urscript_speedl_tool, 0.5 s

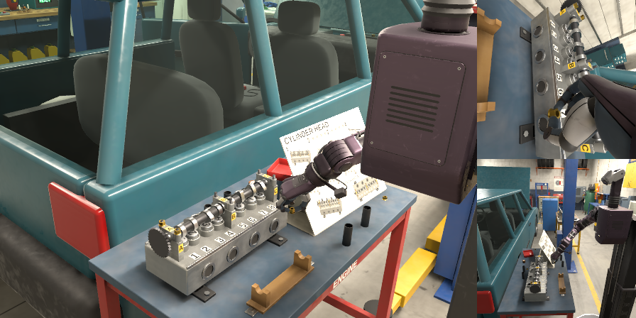R 146 621 1044, -4 95 31, -99 0 -12, 4, tips 15 26 90, 15 48 91, 6 37 56, -8 34 50, -18 34 46. Base. Camera 1559, 1 41 91, 100 -2 0

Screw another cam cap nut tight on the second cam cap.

speedl(in_tool([-0.044, 0.165, -0.076, -0.37, -0.01, -1.16]), a=5)
rq_move(255)
set_thumb([0.000, 0.000, 0.000])
set_index([0.000, 0.000, 0.000])
set_middle([0.000, 0.000, 0.000])
set_ring([0.000, 0.000, 0.000])
set_little([0.000, 0.000, 0.000])
set_base([0.000, 0.000, 0.000])
